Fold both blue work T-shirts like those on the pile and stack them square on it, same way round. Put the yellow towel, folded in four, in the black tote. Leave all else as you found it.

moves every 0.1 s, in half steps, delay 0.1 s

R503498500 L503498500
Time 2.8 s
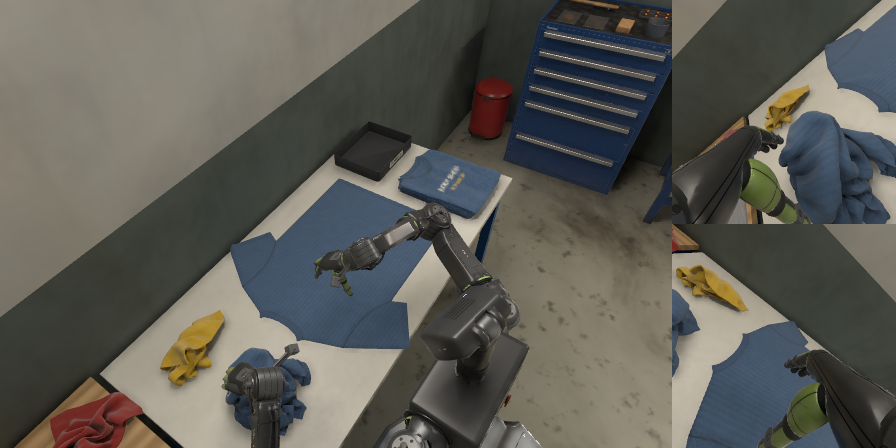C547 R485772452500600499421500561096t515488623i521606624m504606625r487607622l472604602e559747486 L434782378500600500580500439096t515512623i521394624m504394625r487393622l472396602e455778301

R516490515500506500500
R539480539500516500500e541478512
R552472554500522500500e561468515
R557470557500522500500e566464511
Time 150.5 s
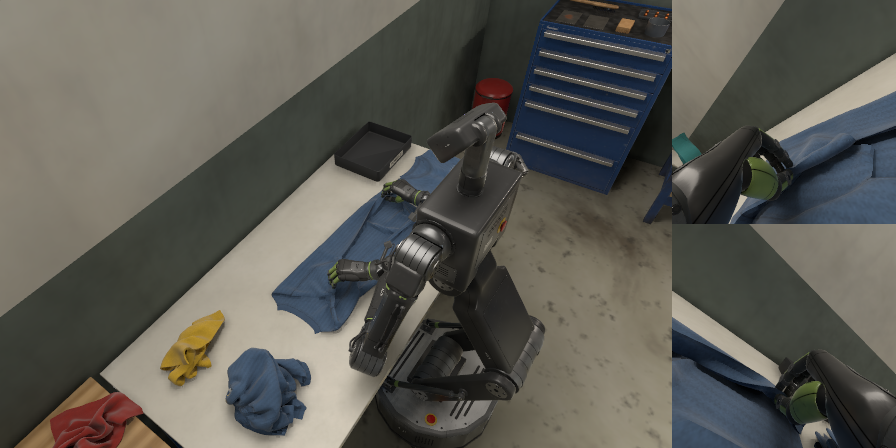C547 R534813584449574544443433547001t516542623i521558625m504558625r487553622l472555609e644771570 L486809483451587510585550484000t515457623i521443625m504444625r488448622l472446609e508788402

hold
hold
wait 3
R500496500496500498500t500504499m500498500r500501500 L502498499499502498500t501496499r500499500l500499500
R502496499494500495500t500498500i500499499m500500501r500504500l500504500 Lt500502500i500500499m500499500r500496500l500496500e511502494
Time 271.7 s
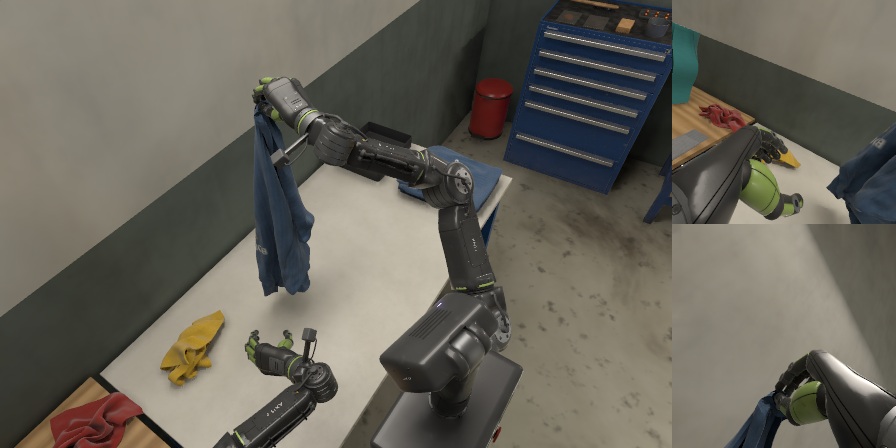C547 R456629465445550567468413539001t516543622i522559625m504558625r487554622l472555609e553668438 L449753400483550585599510513059t515490624i521416625m504416626r487415622l472413609e429738310

R491496494500508500500 L534494519518484494500e534550557
R494496495 L528494514514488495500e531542542
R494496495501504502500 L533492518513496498500e555592527
R493496498 L525494514513494498500e594650513
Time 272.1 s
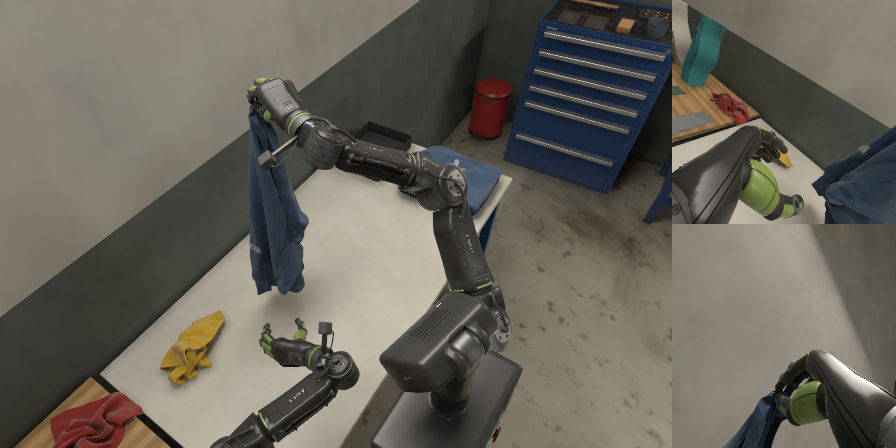C547 R453629465448550569470414540001t516543622i522559625m504558625r487554622l472555609e550667435 L456752405475539588596503526062t515491624i521415625m504415626r487414622l472412609e436749324

R495498496500504500500 L506500501506490498500e584624500
L495502494502492499500
hold
hold
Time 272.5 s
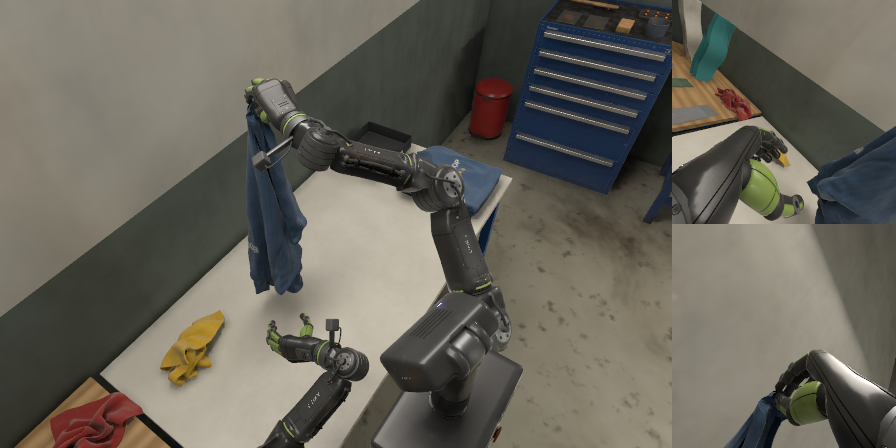C547 R452629465450550571471414541001t516543622i522559625m504559625r487554622l472555609e548667434 L459751407471535589595500531062t515491624i521415625m504415626r487414622l472412609e451771325

hold
hold
hold
R502496493
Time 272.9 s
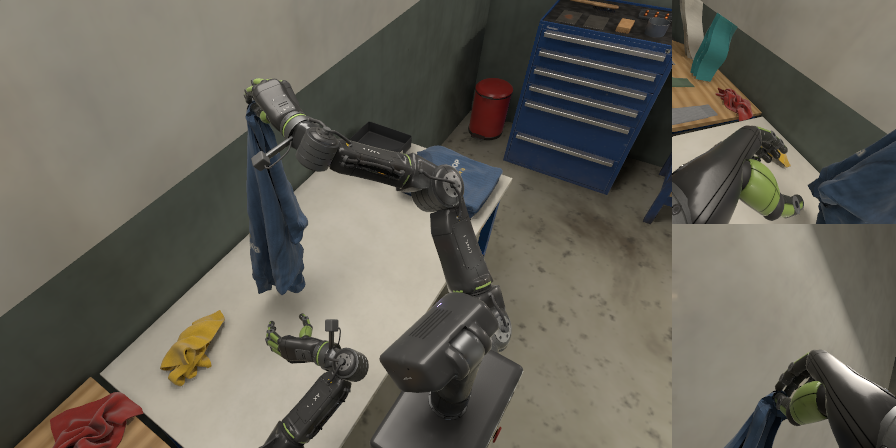C547 R452629465450550571471414541001t516543622i522559625m504559625r487554622l472555609e548667434 L458751407471535589595500531062t515491624i521415625m504415626r487414622l472412609e451772325

hold
hold
hold
hold
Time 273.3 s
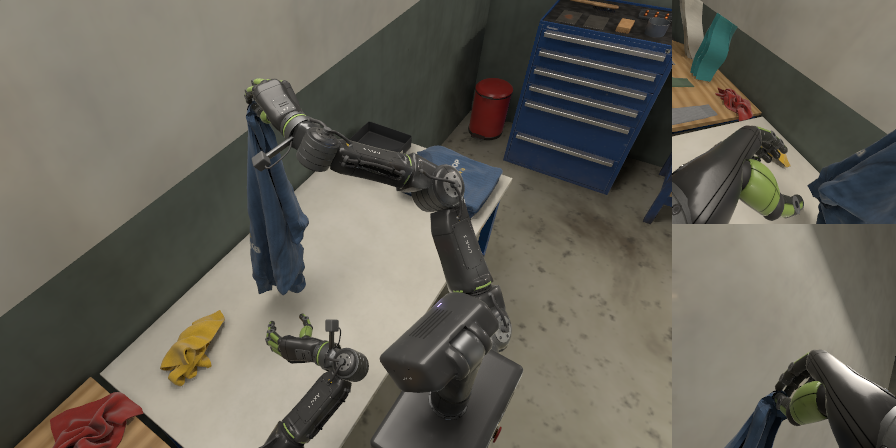C547 R452629465450550571472414541001t516543622i522559625m504559625r487554622l472555609e548667434 L458751407471535589595500531062t515491624i521415625m504415626r487414622l472412609e451772325

hold
hold
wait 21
L502498499
L495500506503506500500
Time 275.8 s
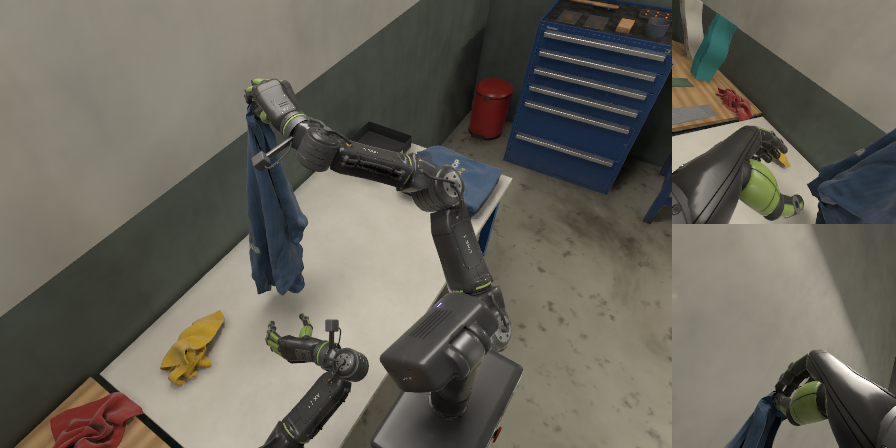C547 R452629465450550571472414541001t516543622i522559625m504559625r487554622l472555609e548667434 L458751407471535589595500531062t515491624i521415625m504415626r487414622l472412609e451772325

L490502513506512501500t500501500i500499500m500499500r500499500l500499500
L486506518507514502500
L486506518507512502500
L487504517508512501500
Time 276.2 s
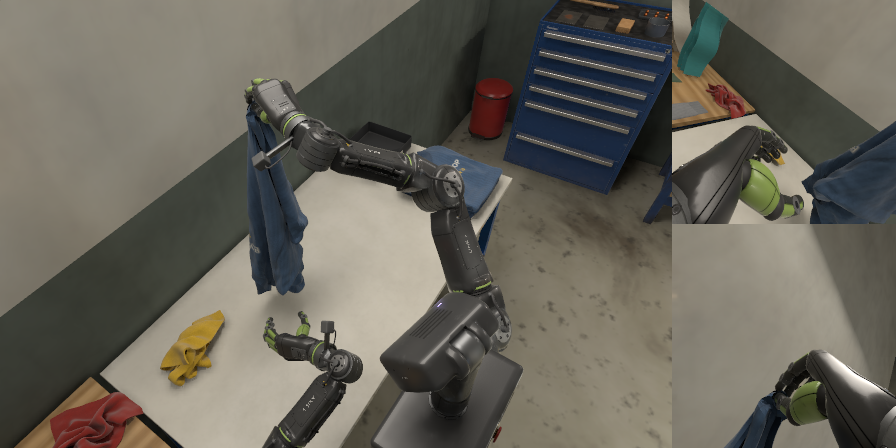C547 R452629465450550571472413541001t516543622i522559625m504559625r487554622l472555609e548667434 L457752410477532592597500525063t515492624i521414625m504414626r487414622l472411609e449772322

R502496496 L487502517507514500500
L487504517506514501500
L487506517507514502500
L487504517507514502500
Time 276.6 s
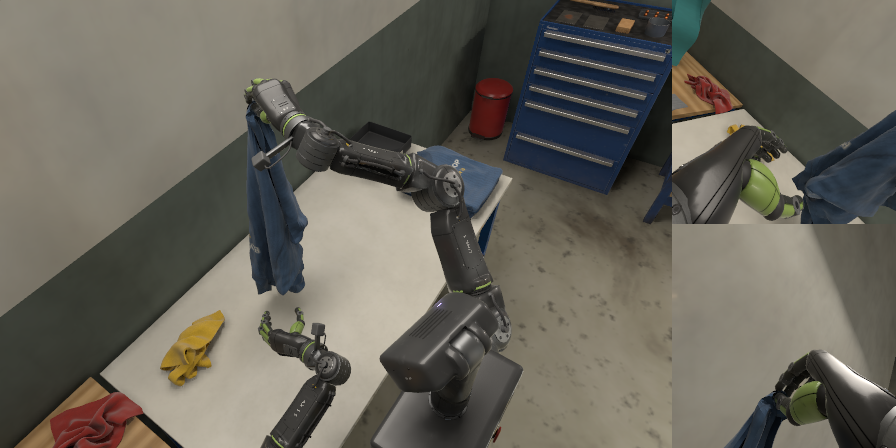C547 R452629465450550571472414541001t516543622i522559625m504559625r487554622l472555609e548666434 L454753415486527595599499515063t515492624i521414625m504414626r487414622l472411609e447772317

L486504518506514501500t500501500i500499500r500499500e486492481
L486504518506512501500e487490482
L489504516507512500500e490494483
L493502508506508501500
